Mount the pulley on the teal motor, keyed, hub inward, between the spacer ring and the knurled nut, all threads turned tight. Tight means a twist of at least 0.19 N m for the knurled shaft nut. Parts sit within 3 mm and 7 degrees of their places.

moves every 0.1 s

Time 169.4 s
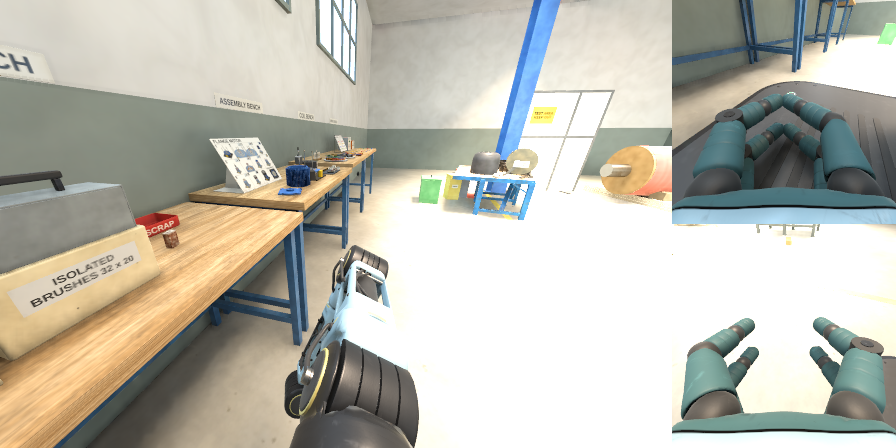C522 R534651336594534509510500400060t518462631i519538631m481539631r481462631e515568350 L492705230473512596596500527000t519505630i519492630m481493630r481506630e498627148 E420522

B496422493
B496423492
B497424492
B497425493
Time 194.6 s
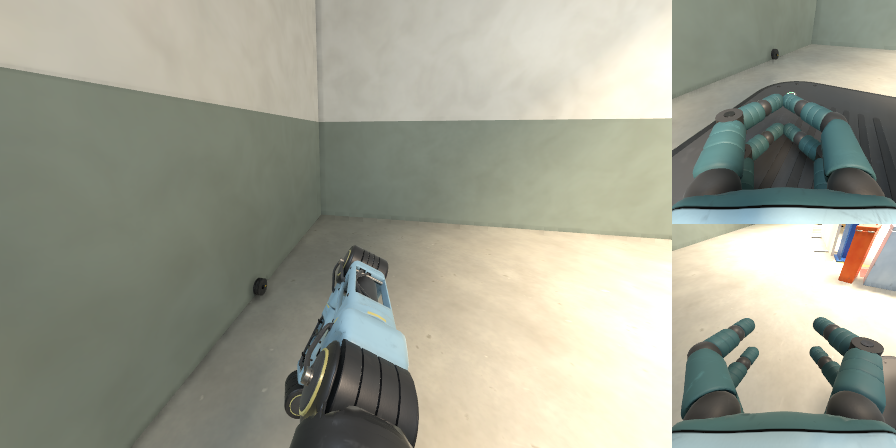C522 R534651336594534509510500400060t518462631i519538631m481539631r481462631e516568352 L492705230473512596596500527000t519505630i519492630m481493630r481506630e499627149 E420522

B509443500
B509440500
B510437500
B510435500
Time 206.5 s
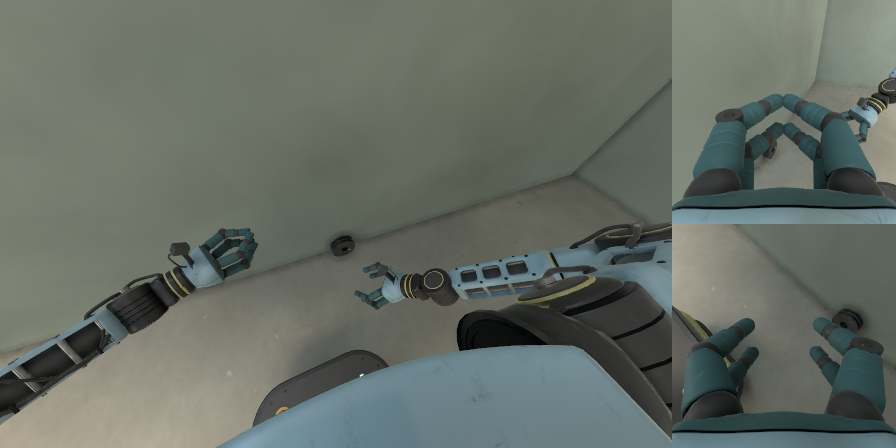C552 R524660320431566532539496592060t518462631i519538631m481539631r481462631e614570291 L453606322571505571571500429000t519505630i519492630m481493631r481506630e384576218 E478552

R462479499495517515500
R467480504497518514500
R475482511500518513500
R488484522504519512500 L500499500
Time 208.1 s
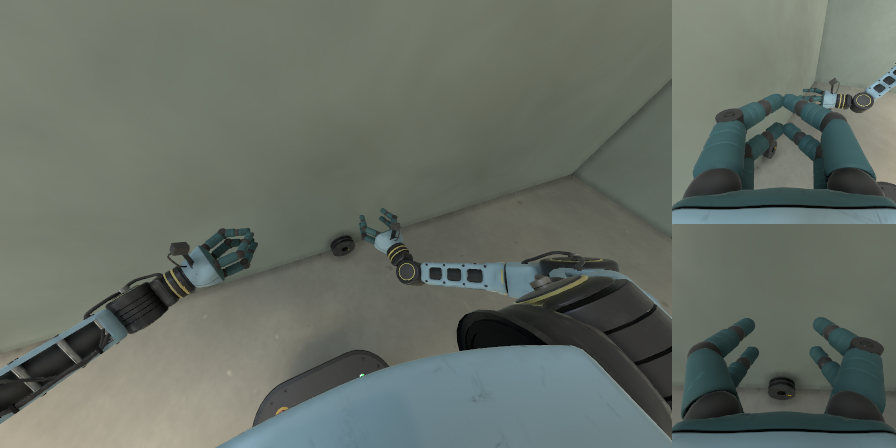C552 R533643370462507592592501538060t518462631i519538631m481539631r481462631e604590290 L453606322571505571571500429000t519505630i519492630m481493631r481506630e384576218 E478552

R505498508
R502499502501501500500
R501499500
hold
Rt500508500i500509500m500510500r500491500
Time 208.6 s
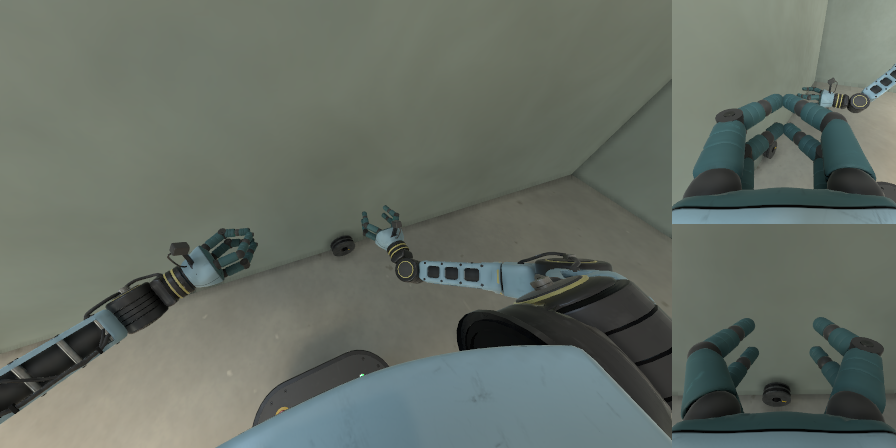C552 R535643373464505593593500536060t518462631i519538631m481539631r481462631e603590290 L452606322571505571571500429000t519505630i519492630m481493631r481506630e384576218 E478552

Rt500514501i500508500m500506500r500492500
Rt500517499i500506501m500506501r500488499
Rt500522494i500504501m500504501r500487498
Rt500521493i500503501r500487498
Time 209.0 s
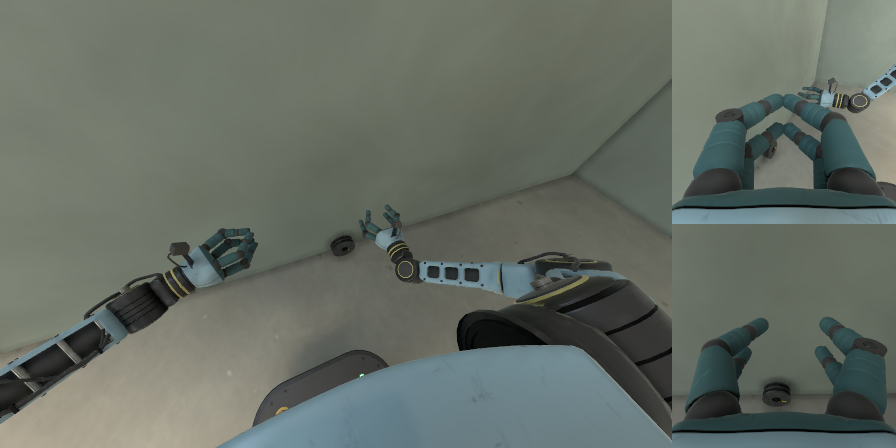C552 R535643372464505593593500536049t518480630i519545632m481545632r481451631e603590290 L453606322571505571571500429000t519505630i519492630m481493631r481506630e384576218 E478552

Rt500521491i500504501m500504501r500487497
Rt500519489i500505500m500504500r500487496
Rt500517489i500505500m500504500r500488496
Rt500515490i500505500m500504500r500491497
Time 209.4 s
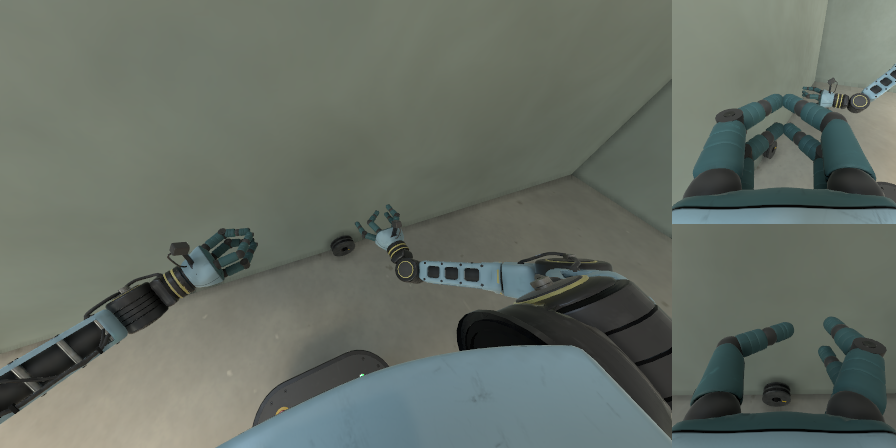C552 R535643373464505593593500536029t518505618i519550633m481550632r481436627e603590290 L453606322571505571571500429000t519505630i519492630m481493631r481506630e384576218 E478552

Rt500512492i500504500m500504500r500494498
Rt500511492i500504500m500504500r500495499
Rt500511492i500504500m500504500r500496499
Rt500509493i500504500m500504500r500496499
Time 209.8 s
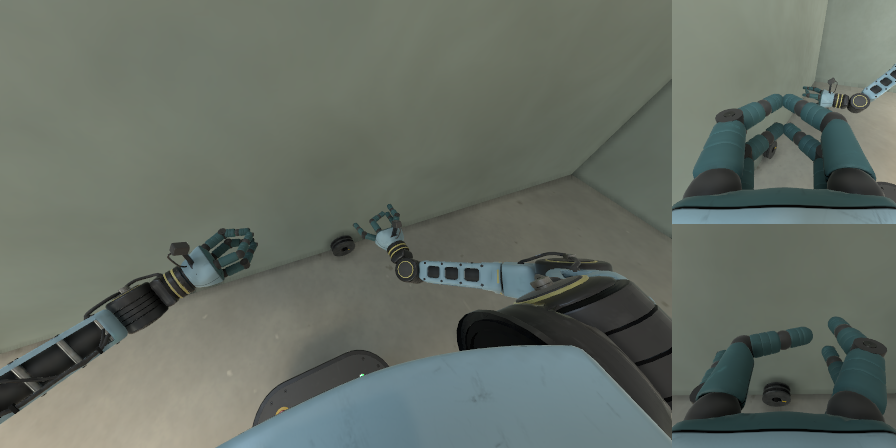C552 R535643373464505593593500536020t518519608i519555633m481554632r481429625e603590290 L453606322571505571571500429000t519505630i519492630m481493631r481506630e384576218 E478552

Ri500504500m500504500r500496499
Ri500504500m500504500 Lm500504498 B501500500
Ri500504499m500504499r500496499 B509500500
Ri500505499m500504499r500496499 B524500500
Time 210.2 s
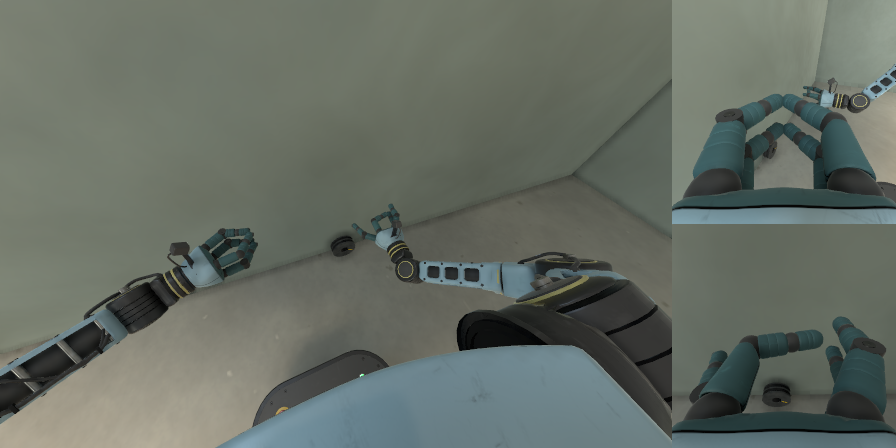C552 R534643373464505593593500536019t518524604i519560632m481559632r481425624e603591291 L452605322571505571571500429000t519505630i519492630m481493630r481506630e383576219 E478552

R499501501i500505499m500504499 B539500500
Rm500503500r500496499 B547500500
Ri500504499r500496498 B547500500
Rm500503500r500496498 B538500500
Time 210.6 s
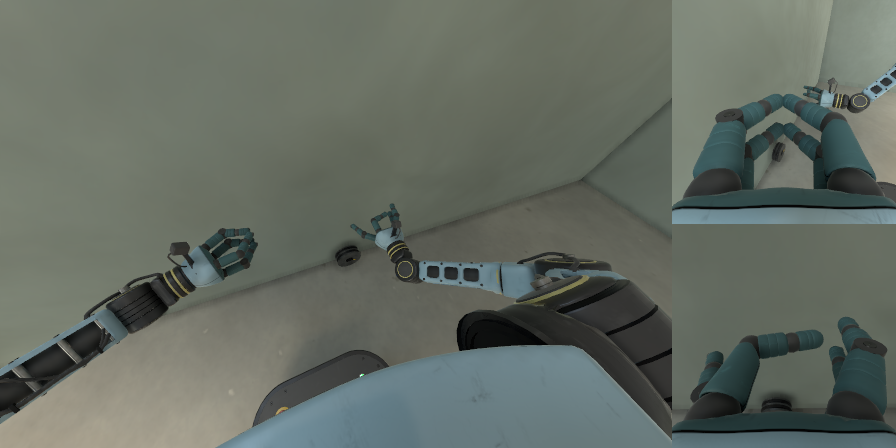C552 R535643372465506593593500536024t518525604i519565631m481563632r481421623e603591290 L453606322571505571571499429000t519505630i519492630m481493630r481506630e384576218 E478552

Rm500503499r500496498 B522500500
Rr500496498
hold
Rm500501500r500497498
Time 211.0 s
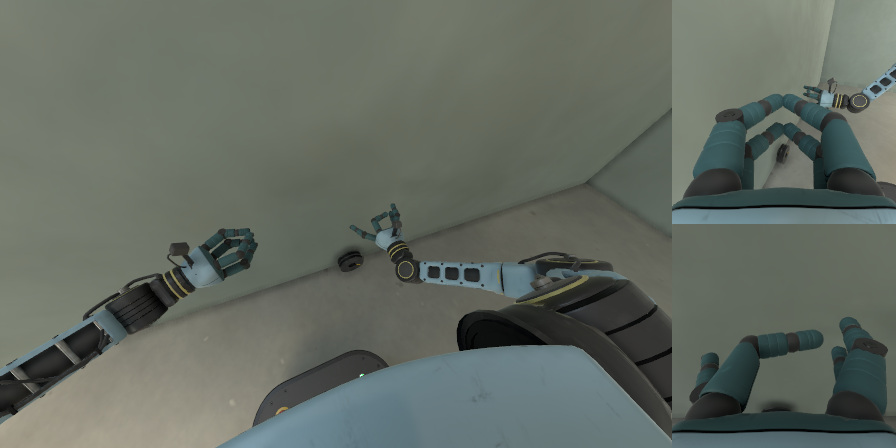C552 R535643372464505593593500536025t518525604i519566631m481565631r481417621e604590290 L453605321571505571571500429000t519505630i519492630m481493630r481506630e384575218 E478552

Rr500497498
Rr500497498
hold
Rr500498499
Rr500498499
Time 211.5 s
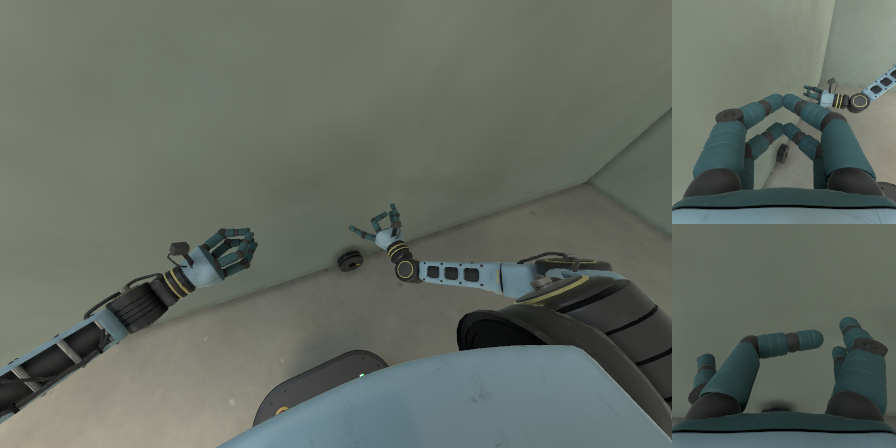C552 R534643373464505593593500536025t518525604i519566631m481566631r481413618e603591290 L453606322571505571571500429000t519505630i519492630m481493630r481506630e384576218 E478552

Rr500498499
Rr500498498
Rr500497498
hold
R500500499 L500500499
R500503499r500498499e500504500 L500503499e500503500
R500507500e500508500 L500507499e500508500
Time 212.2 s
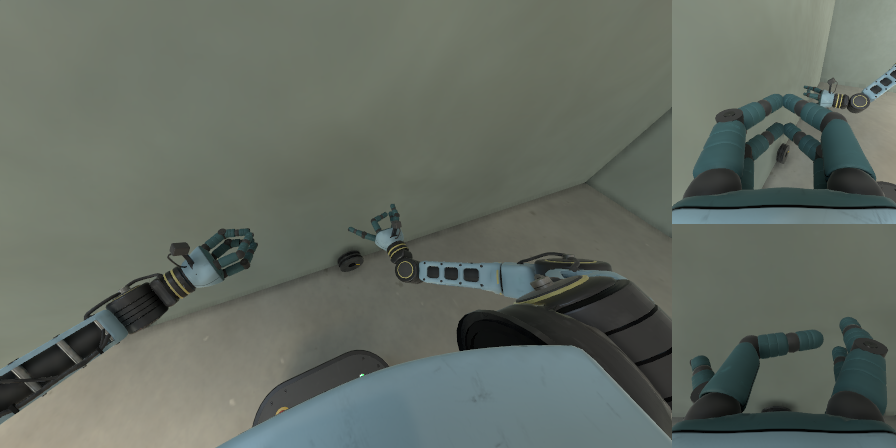C552 R534643372464505593593500536025t518525604i519566631m481566631r481408615e603590290 L452606322571505571571500429000t519505630i519492630m481493630r481506630e384575218 E478552

R500511500e500512500 L500511500e500512501
R500515500e500516500 L500515500e500516501
R500519499r500499499e500520500 L500519500e500520501
R500524499e499524500 L500524499e500524500
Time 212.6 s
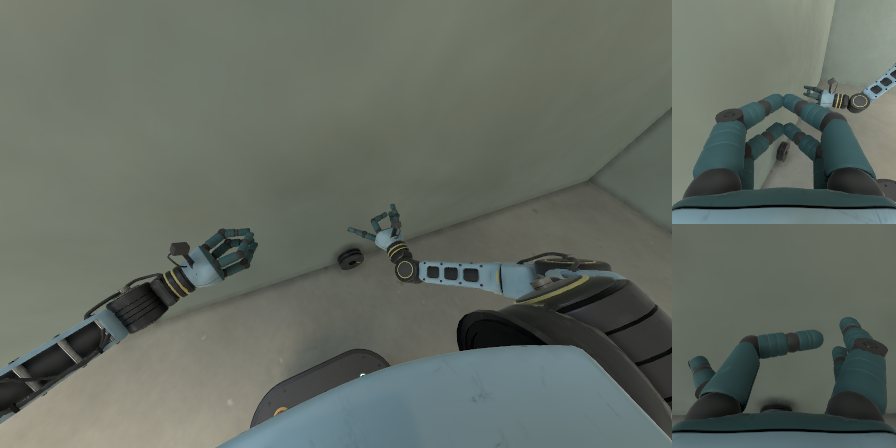C552 R534643373464505593593500536025t518525604i519566631m481566631r481407615e603590290 L452606322571505571571500429000t519505630i519492630m481493630r481506630e384575218 E478552

R500527499e498527500 L500528499e501527500
R500530500r500499499e497528500 L500530499e501528501
R500529500e498528500 L500529499e501528501
R500526500e499527500 L500526500e500526501
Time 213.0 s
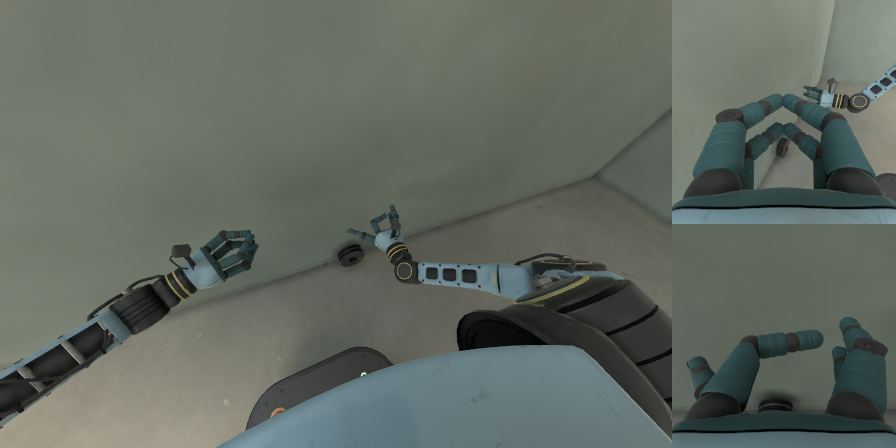C552 R534645373464505593593500536025t518525604i519566631m481566631r481407614e602590290 L452607322571505571571500429000t519505630i519492630m481493630r481506630e384575218 E478552

R500524500e500525500 L501524500e500526501
R500524499e500525500 L501524500e500525501
R500525499e500525500 L500525499e500525500
R500525499e500526500 L500526499e500526500
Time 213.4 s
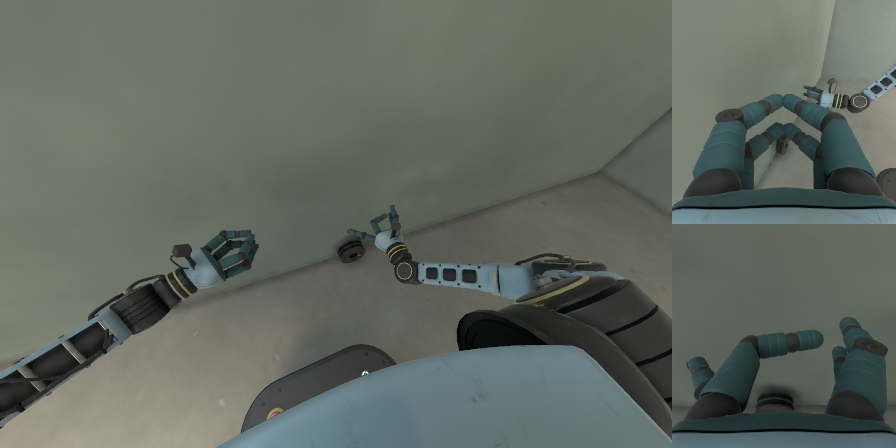C552 R534645372464505593593500536025t518525604i519566631m481566631r481407614e602590290 L453607322571505571571500429000t519505630i519492630m481493630r481506630e384575218 E478552

R500526500e500527500 L500526499e500526500
R500525500e500526500 L500525500e500526500
R500524500e500525500 L500524500e500525500
R500523500e500524500 L500523500e500524500
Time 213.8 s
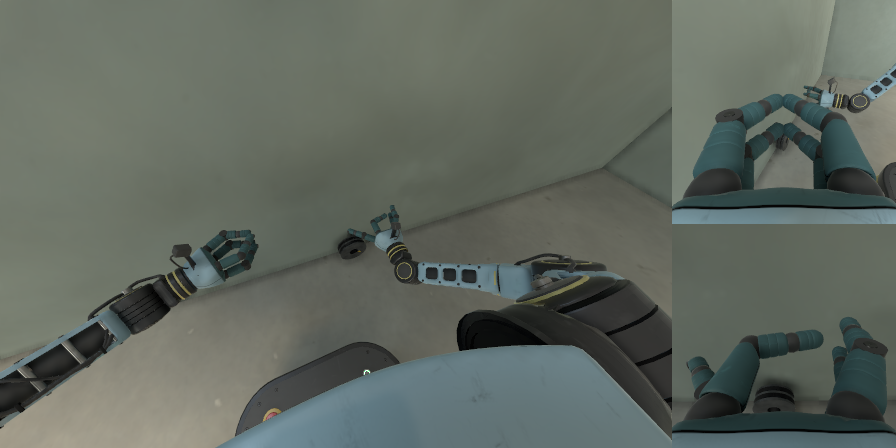C552 R534645373464505593593500536025t518525604i519566631m481566631r481407614e602591290 L452607322571505571571500429000t519505630i519492630m481493630r481506630e384575218 E478552

R500523500e500524500 L500523499e500524500
R500523500e500524500 L500523499e500524500
R500523499e500524500 L500523499e500524500
R500523499e500524500 L500524500e500524500
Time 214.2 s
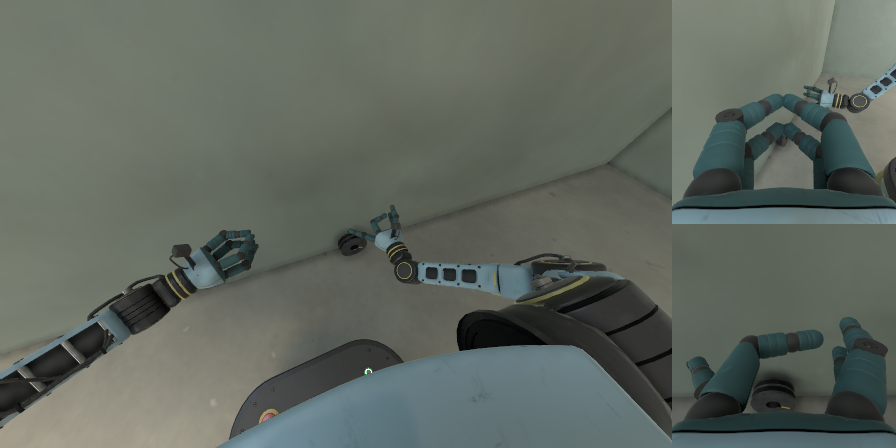C552 R534645373464505593593500536025t518525604i519566631m481566631r481407614e602591290 L452607322571505571571500429000t519505630i519492630m481493630r481506630e384575218 E478552

R501524499e500524500 L500524500e500524501
R501523500e500524500 L500524500e500524500
R500523500e500524500 L500523499e500524500
R500523500e500524500 L500523499e500524500
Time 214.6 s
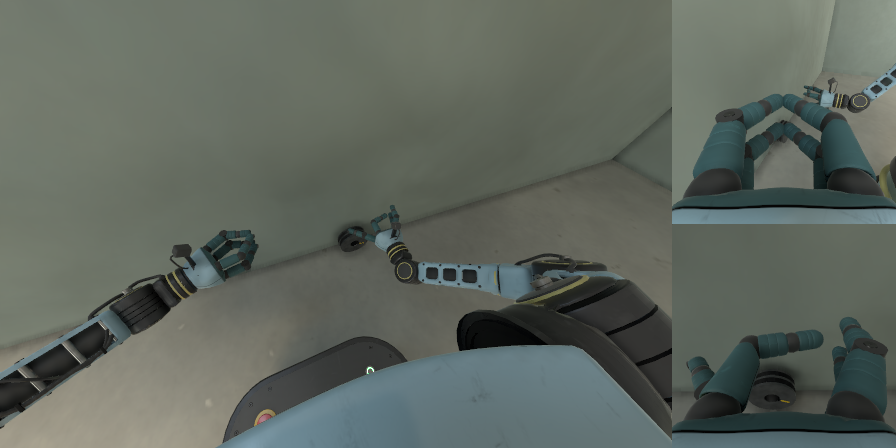C552 R534645373464505593593500536025t518525604i519566631m481566631r481407614e602591290 L452607322571505571571500429000t519505630i519492630m481493630r481506630e384575218 E478552

R500523500e500525500 L500523499e500524500
R500524500e500525500 L500524500e500525500
R500524500e500525500 L500524500e500525500
R500525499e500525500 L500525500e500525501
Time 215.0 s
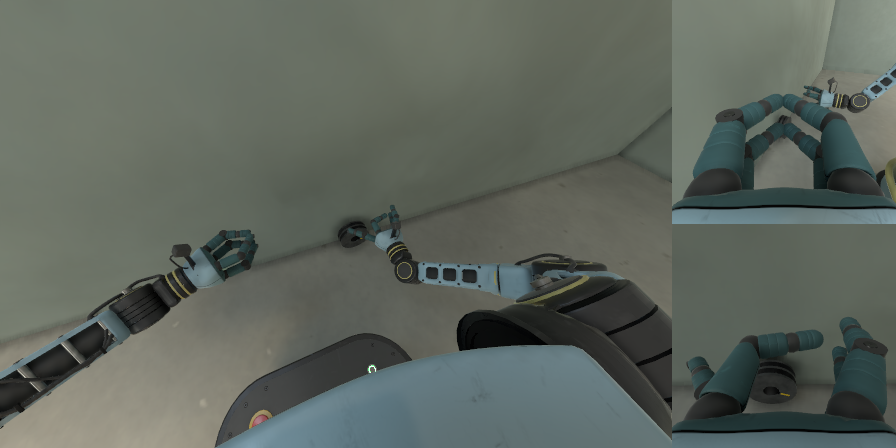C552 R534645373464505593593500536025t518525604i519566631m481566631r481407614e602590290 L452607322571505571571500429000t519505630i519492630m481493630r481506630e384575218 E478552

R500525499e500525500 L500525499e500525500
R500525499e500526500 L501525499e500525500
R500524500e500525500 L501524499e500526500
R500524500e500526500 L500525500e500526500
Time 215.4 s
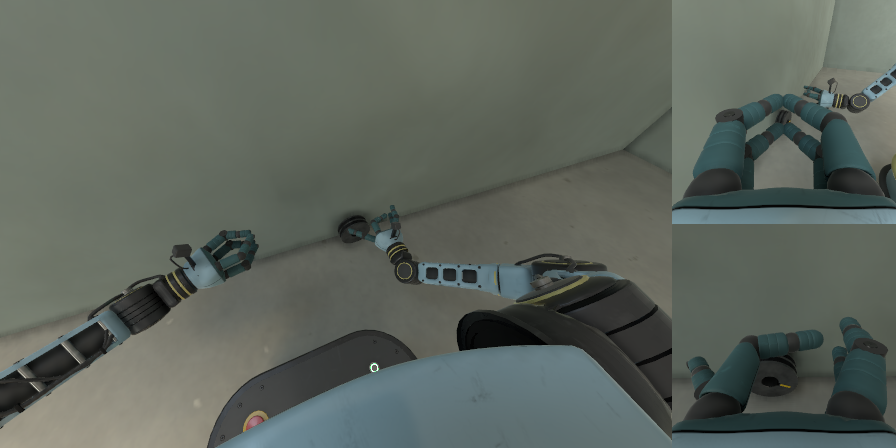C552 R534645372464505593593500536025t518525604i519566631m481566631r481407614e602590290 L453607322571505571571500429000t519505630i519492630m481493630r481506630e384575218 E478552

R500524500e500526500 L500525500e500526500
R500525500e500526500 L500526500m500503499e500526500
R500525500e500526500 L500525500e500525500
R500525500e500526500 L500524500e500525500
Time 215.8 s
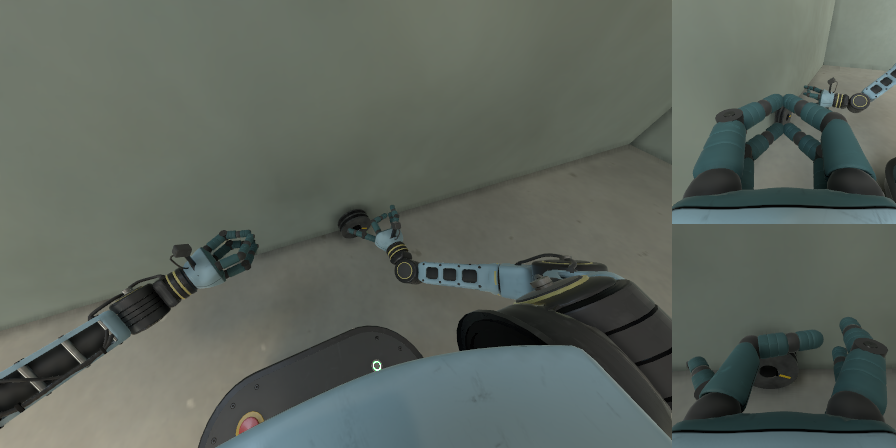C552 R534644373464505593593500536025t518525604i519566631m481566631r481407614e602590290 L452607322571505571571500429000t519505630i519492630m481493631r481506630e384575218 E478552

R500524500e500525500 L500524500e500525500
R500522500e501524500 L500522499e499524500
R500519500e503522501 L500519499e499522499
R500515499e502517501 L500514499e499518499
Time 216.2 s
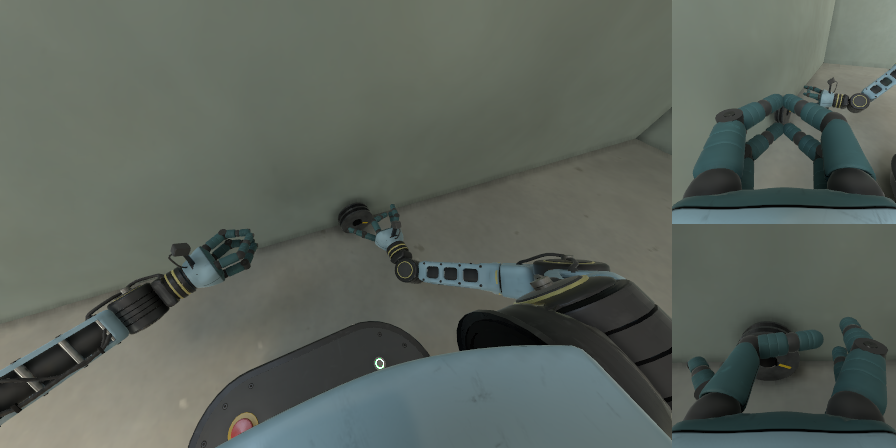C552 R534643373465505593593500535025t518525604i519566631m481566631r481407614e603590290 L452606322571505571571500429000t519505630i519492630m481493631r481506630e384575218 E478552

R500510499e501512501 L500510500m500504498e499512500
Le500506500
hold
hold
hold
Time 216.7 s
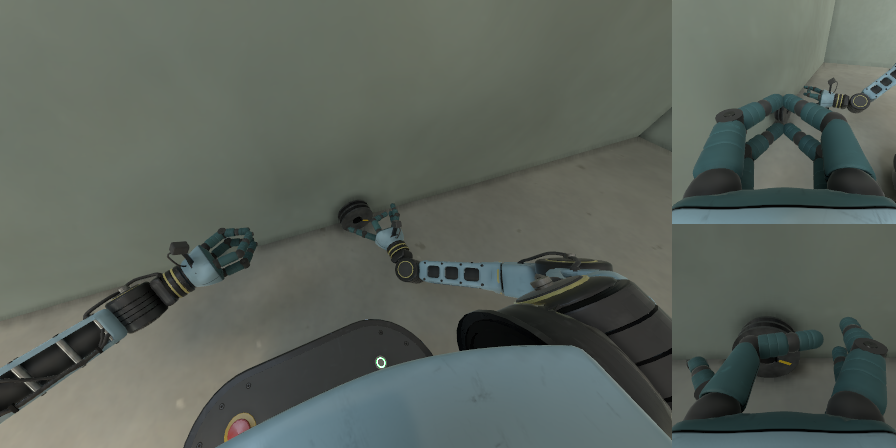C552 R534643372464505593593500536025t518525604i519566631m481566631r481407614e603590290 L452605322571505571571500429000t519505630i519492630m481493630r481506630e384576218 E478552

hold
R501500501 B500501500
R503500502 B500503500
R506500503 B500506500
R508499503 B500508500
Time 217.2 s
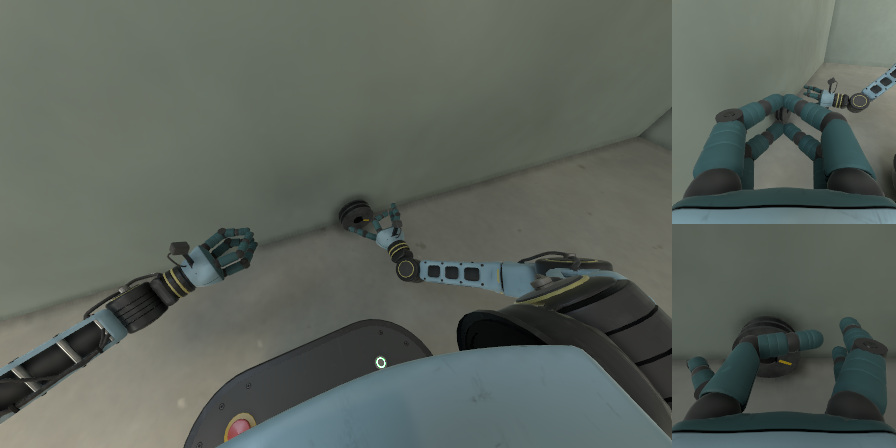C552 R535643373464505593593500536025t518525604i519566631m481566631r481407614e603590290 L452605322571505571571500429000t519505630i519492630m481493630r481506630e384576218 E478552

R510499503 B500510500
R511500504 B500511500
R513500505 B500512500
R515500506 B500514500
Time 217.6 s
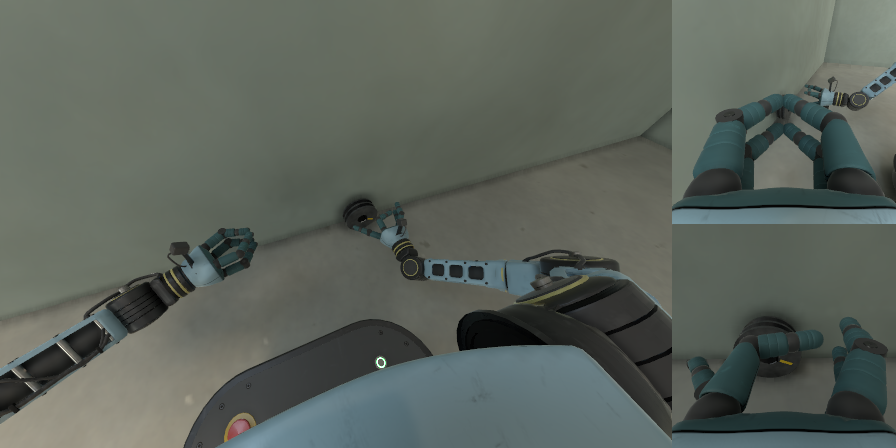C552 R539643375464505593593500536025t518525604i519566631m481566631r481407614e605589290 L452605322571505571571500429000t519505630i519492630m481493630r481506630e384576218 E478552

R517499506 B500515500
R517499507 B500516500
R518500507 B500516500
R518500507 B500517500
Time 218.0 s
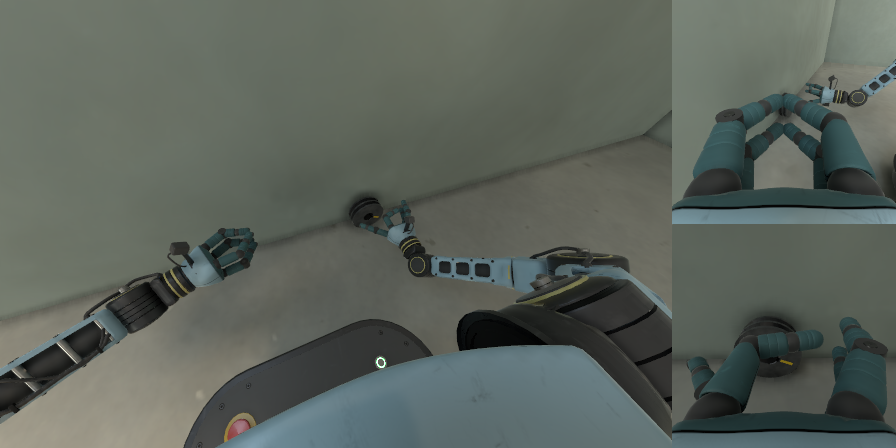C552 R545643377464505593593500536025t518525604i519566631m481566631r481407614e606586291 L452605322571505571571500429000t519505630i519492630m481493630r481506630e384576218 E478552

R518500507 B500516500
R517499507 B500516500
R517499507 B500515500
R516499507 B500515500
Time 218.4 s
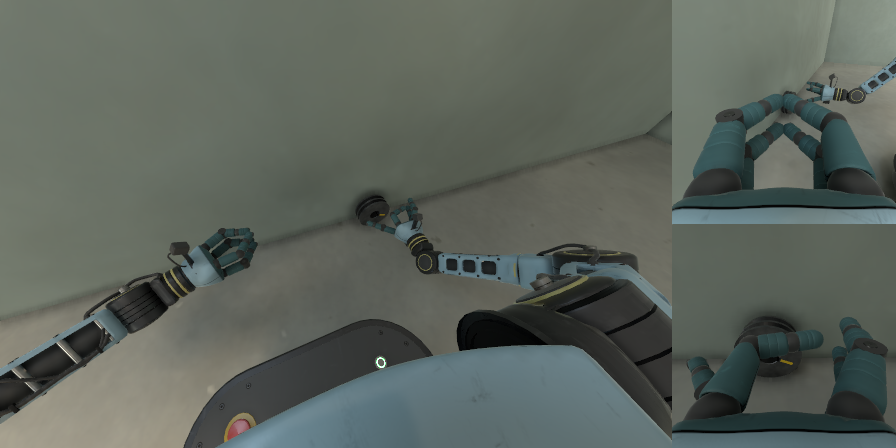C552 R551643380464505593593500536025t518525604i519566631m481566631r481407614e607584291 L452605322571505571571500429000t519505630i519492630m481493630r481506630e384576218 E478552

R515500506 B500514500
R514500505 B500513500
R512499504 B500511500
R510499504 B500509500
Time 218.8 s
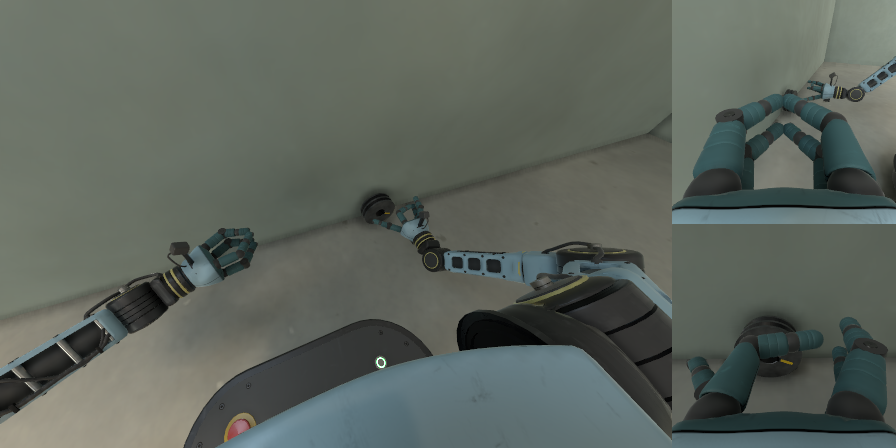C552 R556643382464505593593500536025t518525604i519566631m481566631r481407614e608583291 L452605322571505571571500429000t519505630i519492630m481493630r481506630e384576218 E478552

R508499503 B500507500
R506499503 Lm500503499 B500505500
hold
Lr500498499
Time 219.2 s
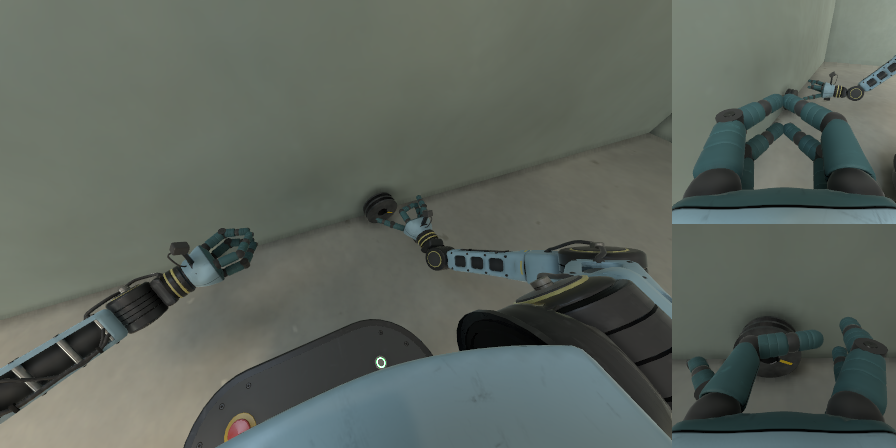C552 R558643383464505593593500536025t518525604i519566631m481566631r481407614e608583291 L452605322571505571571500429000t519505630i519492630m481493631r481506630e384576218 E478552

R501500500
hold
hold
Lr500497499
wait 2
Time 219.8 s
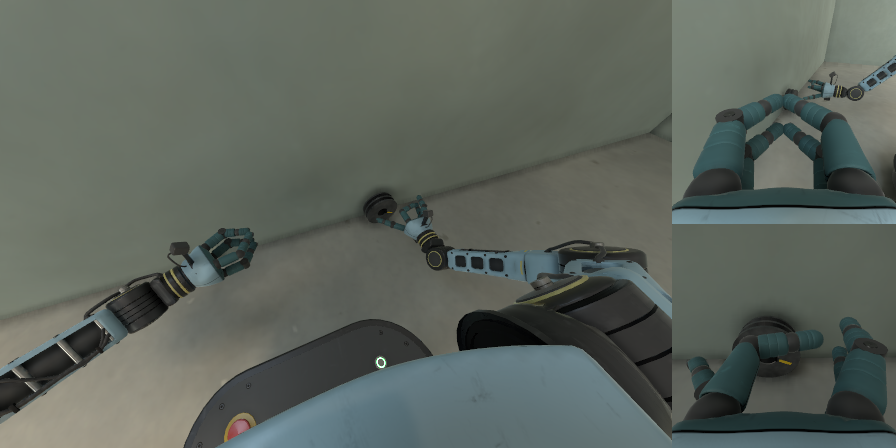C552 R559643383464505593593500536025t518525604i519566631m481566631r481407614e608583291 L452605322571505571571500429000t519505630i519492630m481493631r481506630e384576218 E478552

R502501500500503500500
R504502499501507500500 Lm500504498
R507505498501512500500
R510507498502516500500
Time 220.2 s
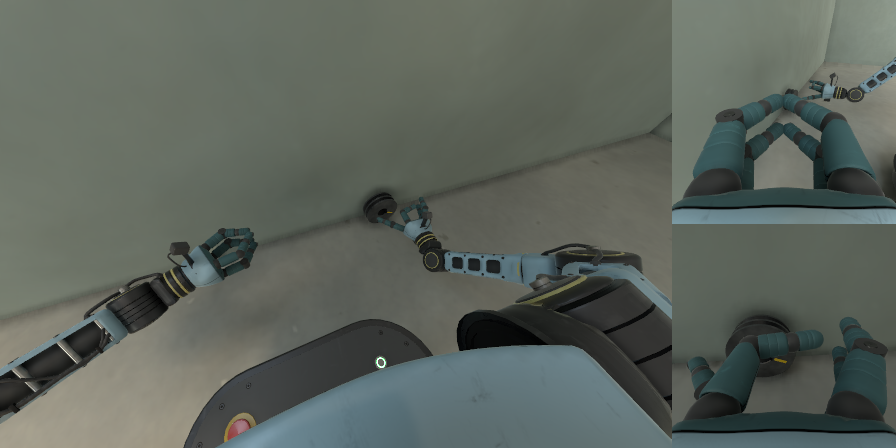C552 R561644383473504596596500527025t518525604i519566631m481566631r481407614e608584290 L452605322571505571571500429000t519505630i519492630m481493630r481506630e384576218 E478552

R511508498502518500500
R512509498502519500500
R513509498501520500500
R513509498501521500500
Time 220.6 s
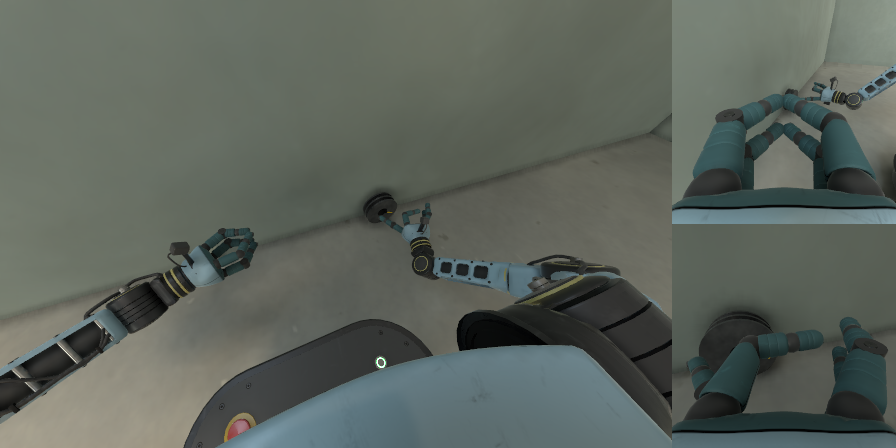C552 R565647382496502600600500504025t518525604i519566631m481566631r481406614e604590288 L452605322571505571571500429000t519505630i519492630m481493630r481506630e384576218 E478552

R513509498502521500500
R512510498502520500500
R511512500502519500500
R509514503501517500500
